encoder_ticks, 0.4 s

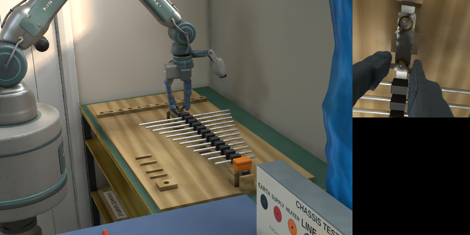R joints -6 38 102 0 39 99, 582 61 94, 0 0 -100, 100 -5 0, 30. Torso joints 147. Base. Camera 177 -1748 707, 19 92 -33, 97 -22 -5
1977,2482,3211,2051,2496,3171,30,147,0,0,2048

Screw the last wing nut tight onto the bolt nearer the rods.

1988,2476,3226,2048,2489,3742,21,147,0,0,2048
